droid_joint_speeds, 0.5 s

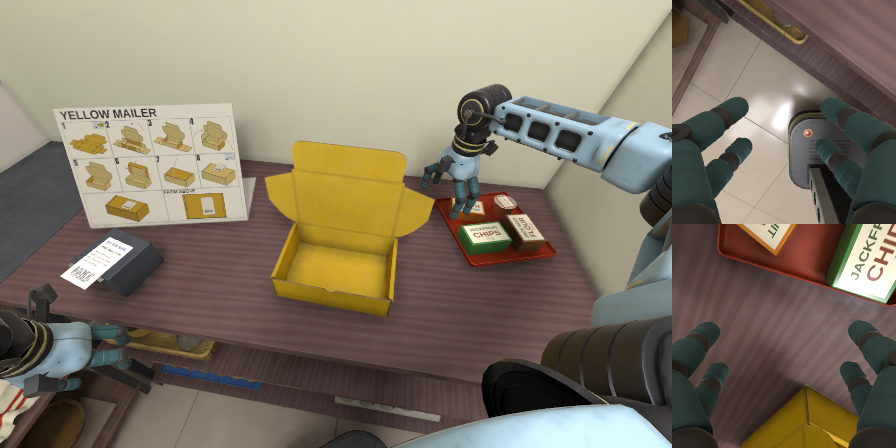R joints 106 77 -112 87 -87 81 9, 472 -483 124, 5 0 -100, -100 0 -5, 95, tips 18 -56 131, 19 56 131, -19 55 131, -19 -55 131. L joints 74 73 -83 130 -109 80 -32, 410 248 101, 21 0 -98, -1 -100 0, 53, tips 19 35 131, 19 -34 131, -19 -34 131, -19 34 131. Torso joints 675. Base. Camera 125 -34 574, 61 -28 -74, -42 -91 0

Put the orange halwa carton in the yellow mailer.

[-0.07, -0.03, 0.05, -0.34, 0.10, -0.01, -0.96, 0.14, 0.000, 0.000, 0.000, 0.000, 0.000, 0.000, 0.000, 0.000, 0.000, 0.000, 0.000, 0.000, 0.00, 0.00, 0.00, 0.00, 0.00, 0.00, 0.00, 0.52, 0.000, 0.000, 0.000, 0.000, 0.000, 0.000, 0.000, 0.000, 0.000, 0.000, 0.000, 0.000, 0.000, 0.000, 0.000, 0.000]
